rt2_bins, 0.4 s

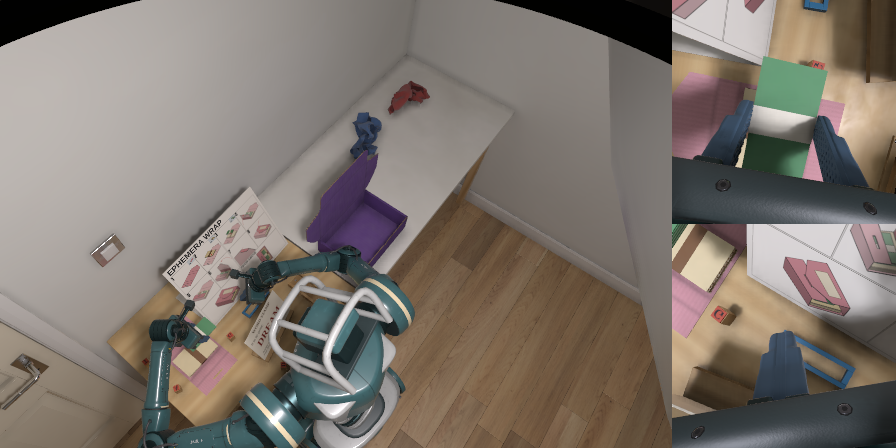R 448 17 934, 31 38 -87, 79 -61 1, 0. L 451 200 951, 3 -34 -94, -99 -11 0, 54. Base. Camera -175 247 2461, 34 -37 -86, -71 -70 2

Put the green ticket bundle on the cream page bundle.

0 128 128 127 128 128 128 255 133 160 73 129 127 129 140 128 128 128
